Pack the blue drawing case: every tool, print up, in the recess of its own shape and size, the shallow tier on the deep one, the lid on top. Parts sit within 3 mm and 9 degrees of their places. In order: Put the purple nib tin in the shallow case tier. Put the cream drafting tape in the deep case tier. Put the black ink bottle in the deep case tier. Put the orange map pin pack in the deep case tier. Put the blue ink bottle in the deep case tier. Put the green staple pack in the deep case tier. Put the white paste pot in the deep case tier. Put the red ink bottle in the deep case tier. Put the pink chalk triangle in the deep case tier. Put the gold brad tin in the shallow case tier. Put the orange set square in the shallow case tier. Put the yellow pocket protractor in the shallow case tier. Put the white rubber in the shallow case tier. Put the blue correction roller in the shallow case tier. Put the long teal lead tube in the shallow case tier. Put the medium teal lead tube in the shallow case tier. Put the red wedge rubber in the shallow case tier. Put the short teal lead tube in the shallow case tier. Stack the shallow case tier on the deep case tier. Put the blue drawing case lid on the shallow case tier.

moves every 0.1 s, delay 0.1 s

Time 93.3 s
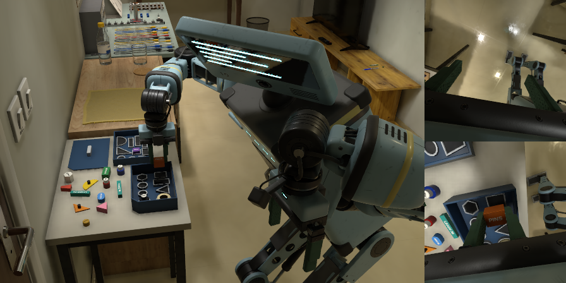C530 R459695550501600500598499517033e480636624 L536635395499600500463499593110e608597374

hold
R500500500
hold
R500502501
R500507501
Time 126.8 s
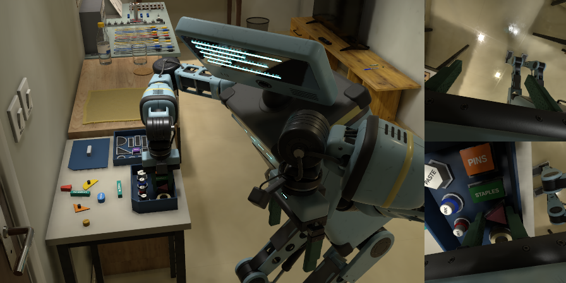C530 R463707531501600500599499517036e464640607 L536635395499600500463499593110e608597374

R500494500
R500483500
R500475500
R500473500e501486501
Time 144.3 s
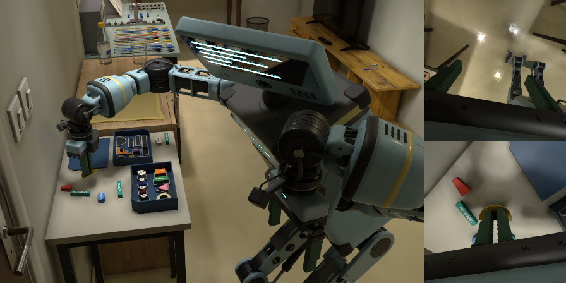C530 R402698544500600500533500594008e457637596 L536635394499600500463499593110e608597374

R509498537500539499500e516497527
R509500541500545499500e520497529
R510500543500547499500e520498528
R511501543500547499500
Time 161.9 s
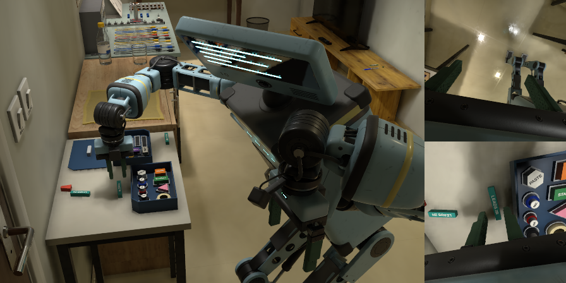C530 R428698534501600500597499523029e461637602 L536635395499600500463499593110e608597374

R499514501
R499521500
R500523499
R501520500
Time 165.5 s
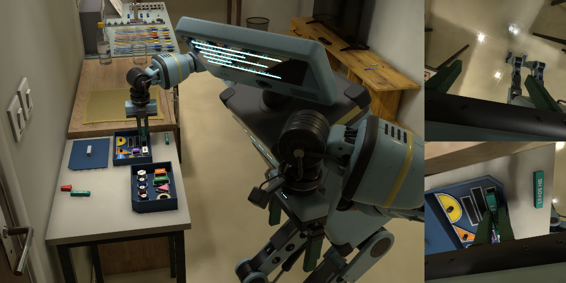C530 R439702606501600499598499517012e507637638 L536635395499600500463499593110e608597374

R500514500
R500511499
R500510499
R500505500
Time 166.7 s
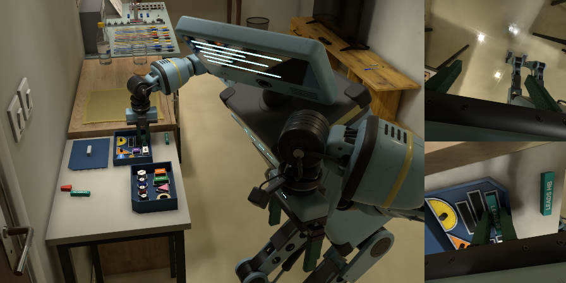C530 R439708605501600500598499517017e506638638 L536635395499600500463499593110e608597374

R503477501
R509476503
R519482507500500500512
R531492511e533502508
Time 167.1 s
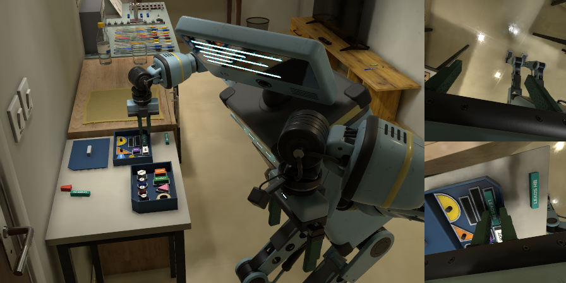C530 R441699606501600500598499517017e509637639 L535635395499600500463499593110e608597374

R538500514500501500500e539503507
R537504513e539502505
R529507510e532500503
R517509506e520500502
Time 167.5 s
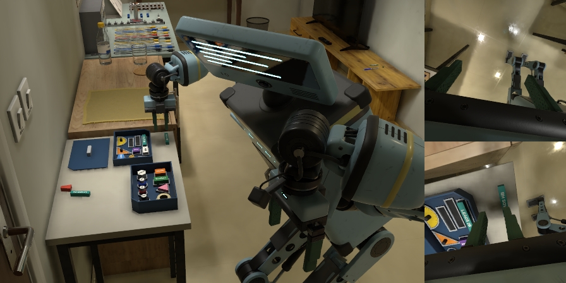C530 R456699611500600500599500517029e525638641 L536635395499600500463499593110e608597374

R507507503
R502504501
hold
hold
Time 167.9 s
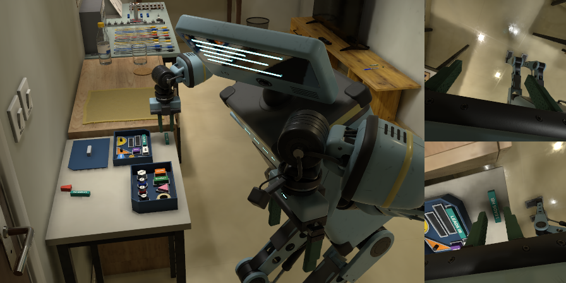C530 R459701612501600499599500517029e530638642 L536635395499600500463499593110e608597374

hold
R499508500
R499516500500501500500
R499519500
R500517499
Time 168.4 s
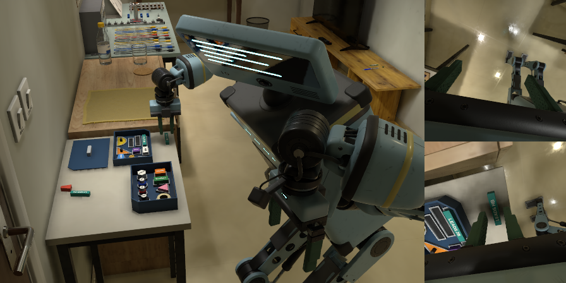C530 R459705612501600499599499516029e529638642 L536635395499600500463499593110e608597374

R500511499
R500505500
hold
hold
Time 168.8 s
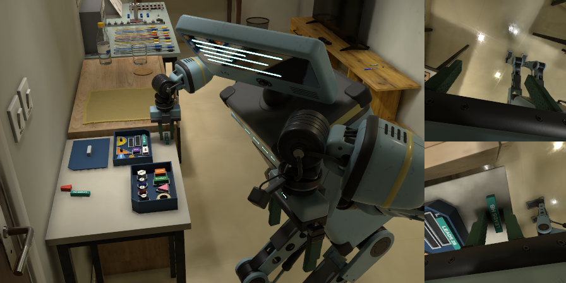C530 R459710612501600500599499516029e528637642 L536635395499600500463499593110e608597374

R500500500500500500471
hold
hold
hold
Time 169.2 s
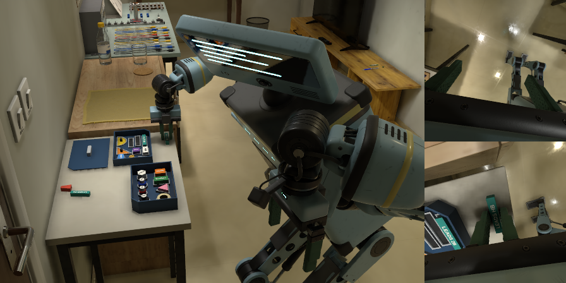C530 R459710612501600500599499516012e528637642 L536635395499600500463499593110e608597374

R500498500
R500488500e503503500
R499478500e504503500
R493470499e495501499
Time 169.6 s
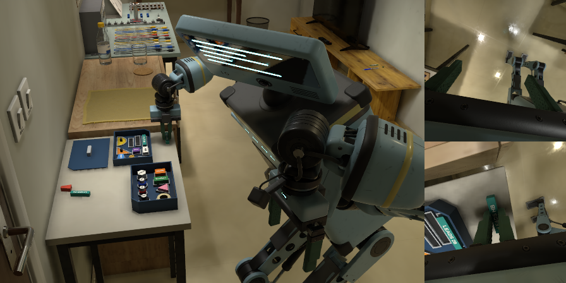C530 R459708612501600500599499516012e528638642 L535635395499600500463499593110e608597374

R483469496e484501499
R466480492
R453494490
R451503489
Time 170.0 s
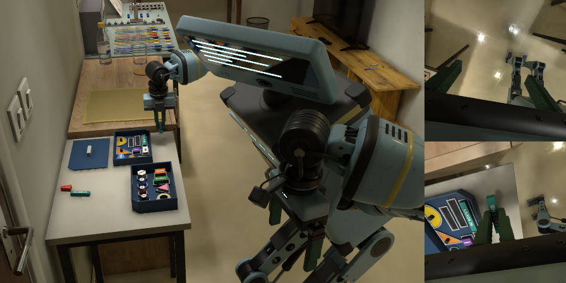C530 R451696611501600499599500516012e522638641 L536634395499600500463499593110e608597374

R456506491
R470508494
R484508497
R495506499
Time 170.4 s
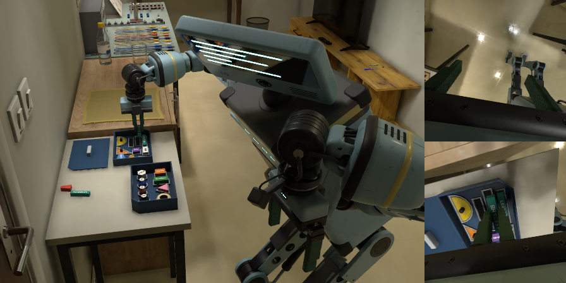C530 R433698607501600500599499516012e503637637 L535635395499600500463499593110e608597374

R499502500
R500500500500499500500
hold
hold
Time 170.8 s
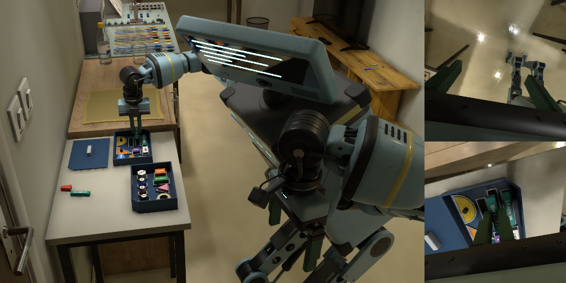C530 R432700607501600500599499516012e502637636 L536635395499600500463499593110e608597374

R500507500
R501513500
R501515500
R500514499
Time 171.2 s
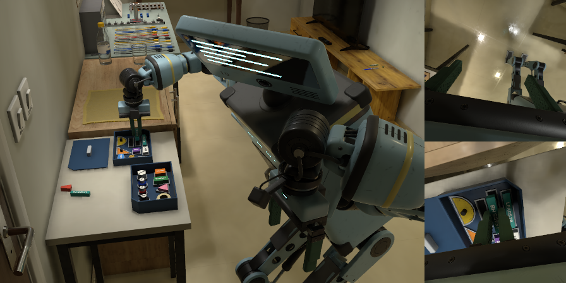C530 R432703607501600500599499517012e502637636 L536635395499600500463499593110e608597374

R500512499
R500509500
R500505500
hold
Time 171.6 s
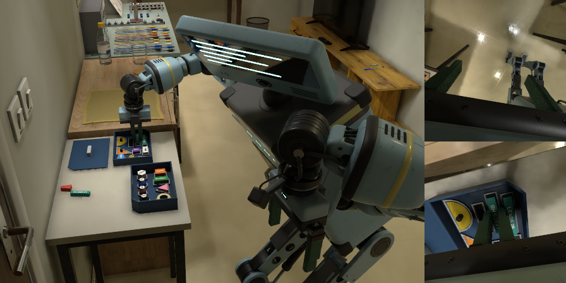C530 R432708607501600500599499517012e501637636 L536635395499600500463499593110e608597374

hold
R500501500500499500510
R500501500500499500504
R500495500
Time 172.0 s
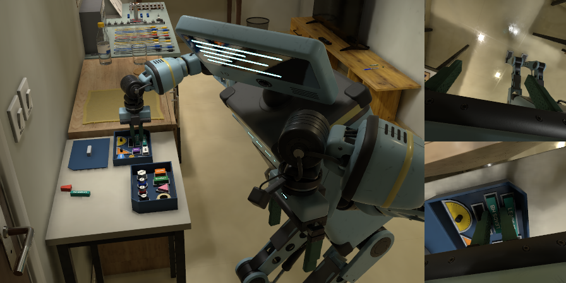C530 R432708607501600500598499517022e501637636 L536635395499600500463499593110e608597374

R500484500
R497478497500498500500
R493479490501494500500
R485486478503487501516
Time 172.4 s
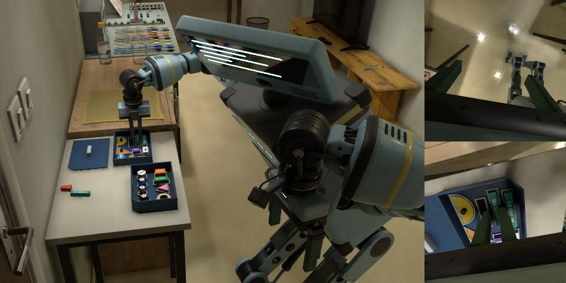C530 R431702606501600500598499520016e501637636 L536635395499600500463499593110e608597374

R475494464506479502500
R468499453507472503500
R463500447507468504500
R463499446507468505500e456499468
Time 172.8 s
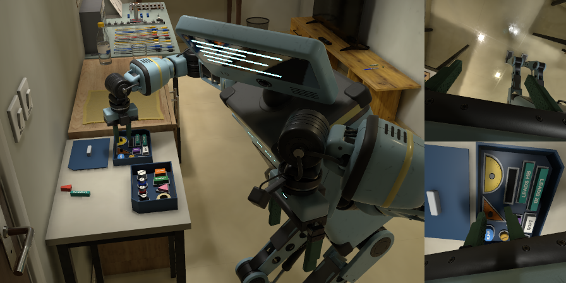C530 R420699590496600508586499551032e488638630 L535635395499600500463499593110e608597374

R463499444506467506500e459497465
R462498444505467507500e462497463
R462500444505467508500e467499463
R461500443504467509500e470500462
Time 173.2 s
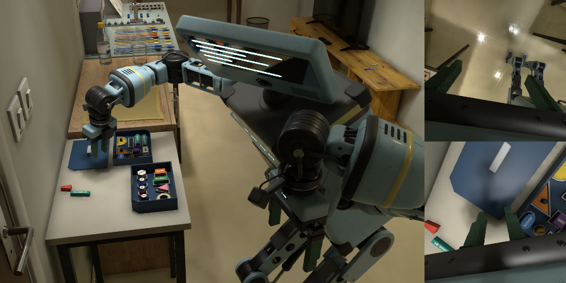C530 R403699566483598511551499586032e470637615 L536635395499600500463499593110e608597374

R463499443502468509500
R465501446501470508500
R468504451500472508500
R477508464500479506500
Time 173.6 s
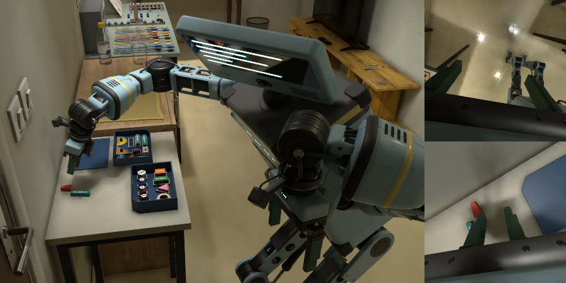C530 R388699542468595503507500600032e458638598 L536635395499600500463499593110e608597374

R487510479499488504500
R494507491499495502500
R498504497
hold
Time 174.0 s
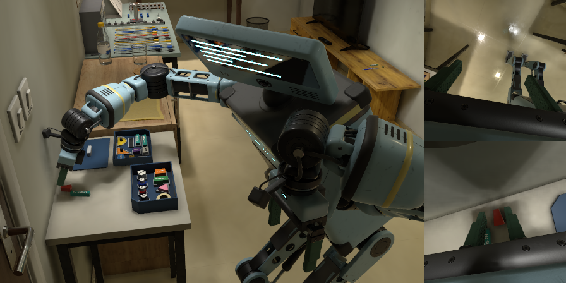C530 R382702534463593497490500600032e455640591 L536635395499600500463499593110e608597374

hold
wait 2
R500506501
R500512502
R500515502
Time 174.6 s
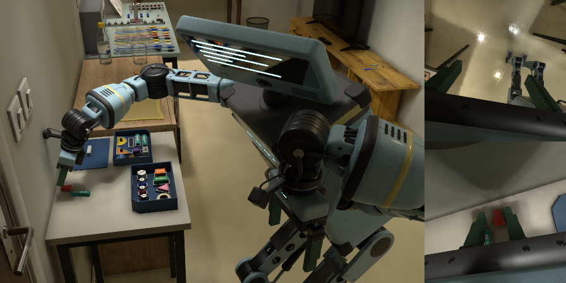C530 R382703534463593496491500600032e455640591 L536635395499600500463499593110e608597374

R500513501
R500509500
R500504499500501500468
hold
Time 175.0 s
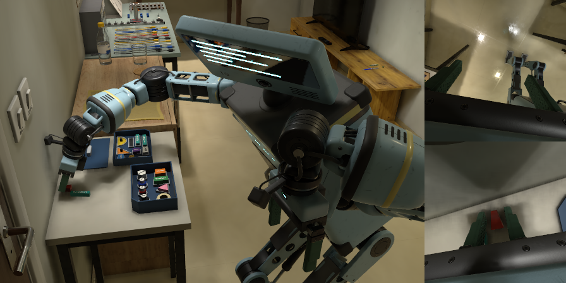C530 R382709535463593496491500600032e455643591 L536635395499600500463499593110e608597374

hold
hold
R500498501
R500489501
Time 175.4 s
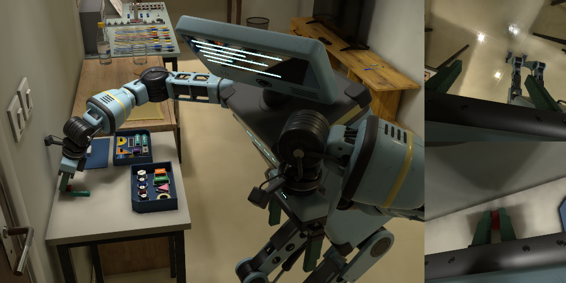C530 R382709535463593497492500600014e455643591 L536635395499600500463499593110e608597374

R500477500
R503466503500505500500
R508464508500513500500
R515475514500524500500e502485506
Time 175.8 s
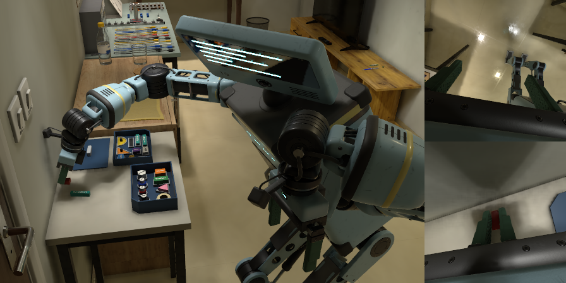C530 R383700535463593498495500600014e455639592 L536635395499600500463499593110e608597374

R522489521501535499500
R527498525501541499500
R530500526500544500500
R531501526500545500500
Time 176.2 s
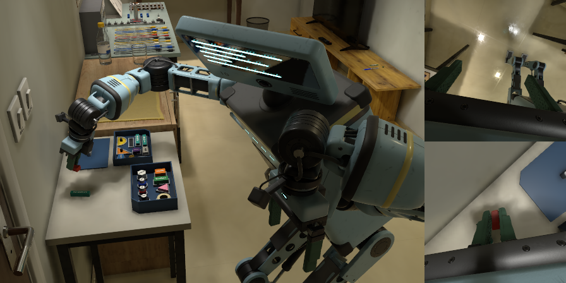C530 R392693543467593515540499592014e457635595 L536635395499600500463499593110e608597374

R532501526500546499500
R532501525500546499500
R533501524501546499500e504500507
R534501524501546499500e505499509
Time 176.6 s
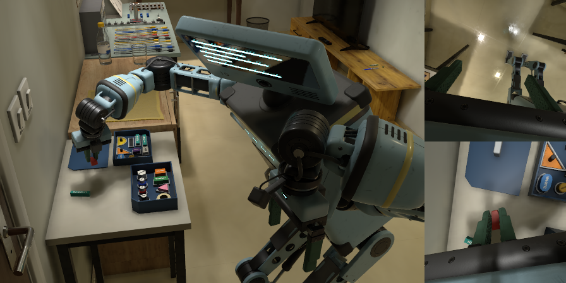C530 R405693554483593533588500547014e458636599 L536635395499600500463499593110e608597374

R534500523500546499500
R534500522500546499500
R533500521500546500500
R533501520500546500500
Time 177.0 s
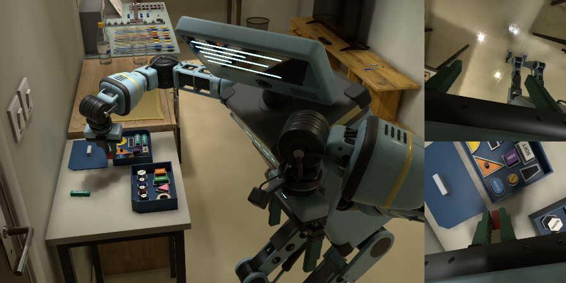C530 R420693564508593537598499481014e462637604 L536635395499600500463499593110e608597374

R532500520500546500500
R532500519500546499500
R531501518500544499500e526499528
R527506516500540500500e526498526
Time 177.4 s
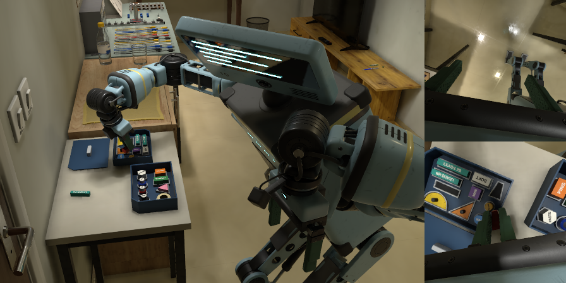C530 R434693572530592524564499424014e470638614 L536635395499600500463499593110e608597374

R522510513500534500500
R514513508500522499500
R507512504500512500500
R503508501
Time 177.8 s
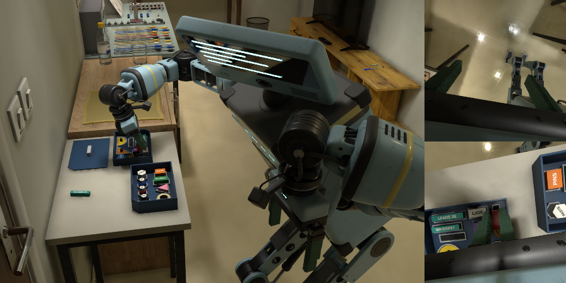C530 R443697577538592508521500402014e480638624 L536635395499600500463499593110e608597374

R501503501
hold
hold
R501506500500501500500
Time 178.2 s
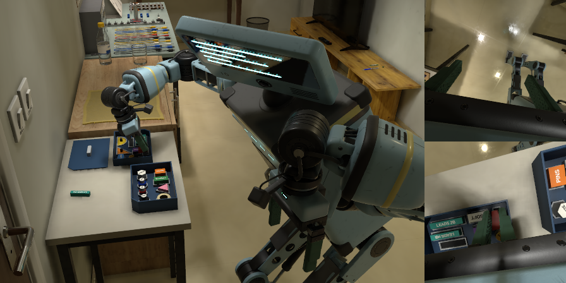C530 R444699578538592506517500401014e481639624 L536635395499600500463499593110e608597374

R501512500
R501515499
R500514499
R499512499
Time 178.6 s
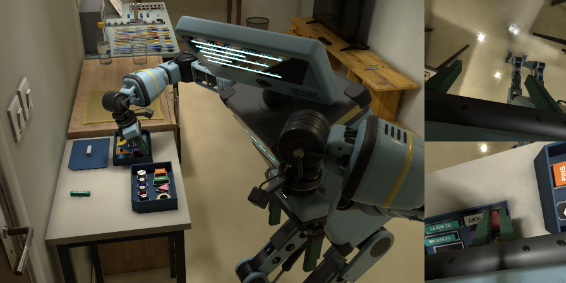C530 R445704578538592506516500401014e480640624 L536635395499600500463499593110e608597374

R499509500
R500505500
hold
hold
R500501500500500500510
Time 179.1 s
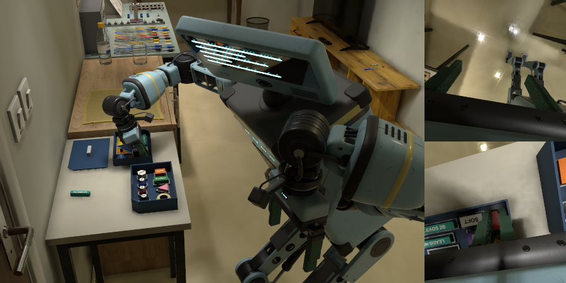C530 R444707577538592506516500401014e480641624 L536635395499600500463499593110e608597374

R500501500500500500505
hold
hold
R500494500
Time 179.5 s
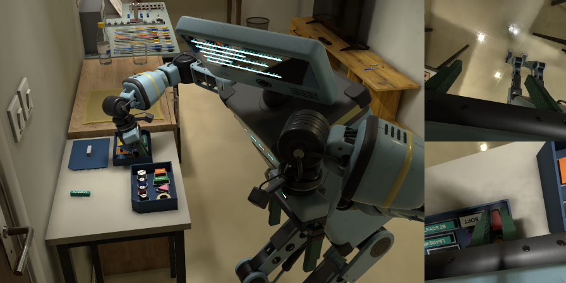C530 R444707577538592506516500401019e480641624 L536635395499600500463499593110e608597374

R500483500
R497474497500498500500
R492471492500494501500
R483478483499485504540
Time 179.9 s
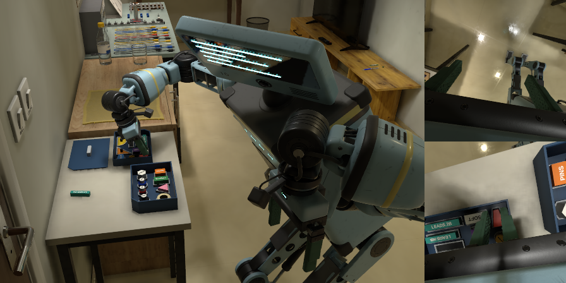C530 R444701577538592507517500401019e480640624 L536635395499600500463499593110e608597374

R472490472498476506540e474497476
R463499463496469508540e468497468
R458501457495465508540e467498463
R457501455494464508527e470500462
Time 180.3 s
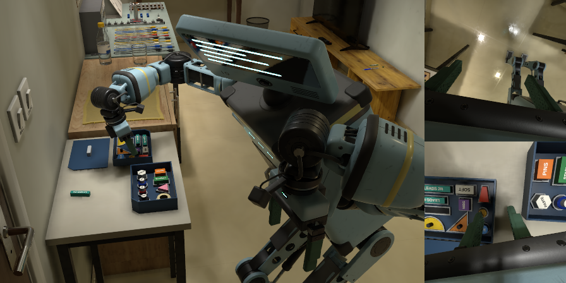C530 R433695566527595514547499412049e470638615 L536635395499600500463499593110e608597374

R457501453492463508500e475500464
R458502453491463507500
R458501453490463506500
R460506455490466504500
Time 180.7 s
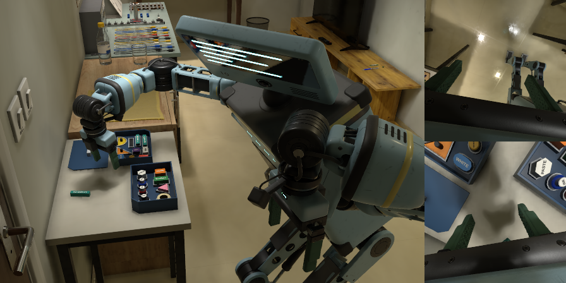C530 R414696547509599513586498449076e459638599 L536635395499600500463499593110e608597374

R466514460491470503500
R474519470493477502500
R484518483496486502500
R493513493498494501500
